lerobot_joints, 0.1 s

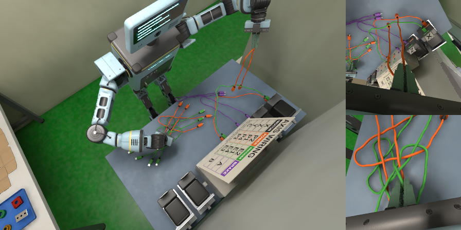R joints 96 55 -89 104 104 -69 -71, 434 -203 53, -20 43 -88, 91 41 0, 5. L joints 146 71 -84 98 108 -96 151, 474 393 433, 41 -26 -88, 83 50 24, 3. Torso joints 441. Base. Camera 807 -381 1198, -37 23 -90, 64 76 -7
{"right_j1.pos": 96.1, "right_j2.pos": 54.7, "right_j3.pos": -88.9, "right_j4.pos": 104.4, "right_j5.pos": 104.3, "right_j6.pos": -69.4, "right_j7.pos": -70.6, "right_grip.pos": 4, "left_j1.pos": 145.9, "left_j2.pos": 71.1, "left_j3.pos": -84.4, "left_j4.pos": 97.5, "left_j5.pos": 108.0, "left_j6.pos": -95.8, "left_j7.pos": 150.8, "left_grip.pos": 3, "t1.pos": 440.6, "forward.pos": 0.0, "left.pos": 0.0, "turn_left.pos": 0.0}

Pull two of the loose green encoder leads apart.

{"right_j1.pos": 96.1, "right_j2.pos": 54.7, "right_j3.pos": -88.9, "right_j4.pos": 104.4, "right_j5.pos": 104.4, "right_j6.pos": -69.4, "right_j7.pos": -70.6, "right_grip.pos": 0, "left_j1.pos": 145.9, "left_j2.pos": 71.1, "left_j3.pos": -84.4, "left_j4.pos": 97.5, "left_j5.pos": 108.1, "left_j6.pos": -95.8, "left_j7.pos": 150.8, "left_grip.pos": 0, "t1.pos": 440.7, "forward.pos": 0.1, "left.pos": 0.0, "turn_left.pos": 0.0}
